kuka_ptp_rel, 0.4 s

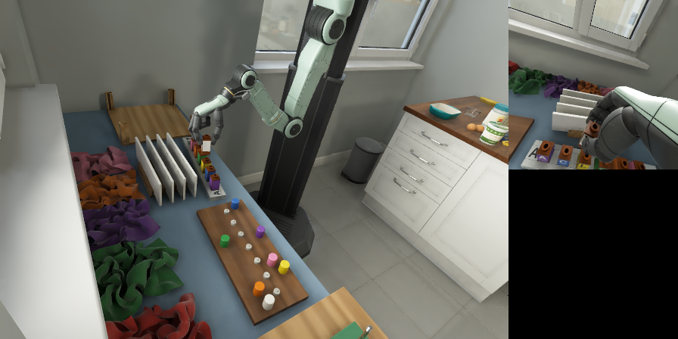R joints 38 1 135 3 -94 25, 471 -246 169, 27 16 -95, 56 -83 3, 25, tips 20 32 148, 31 77 150, 9 75 150, -13 51 68. Torso joints 630. Base. Camera 1262 151 709, -79 -20 -58, -36 92 17

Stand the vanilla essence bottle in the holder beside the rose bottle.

PTP_REL {A1 18.04, A2 1.35, A3 -1.71, A4 15.58, A5 -2.81, A6 -16.29}
GRIP(10.0)
